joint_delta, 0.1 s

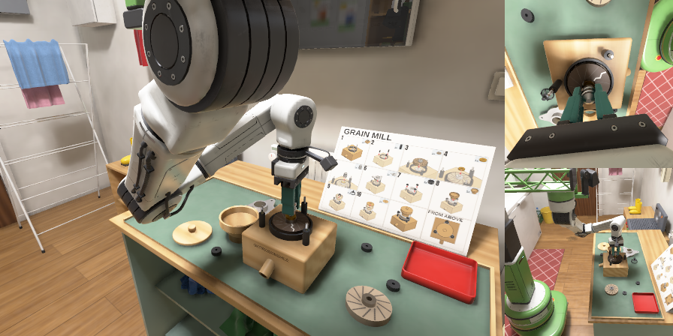R joints -85 46 83 124 -53 -117 -125, 667 96 170, 0 0 -100, -99 -15 0, 25. Torso joints 428. Camera 149 -194 516, 73 57 -38, 61 -79 -3

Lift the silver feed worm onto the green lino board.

R500497499501502497492492
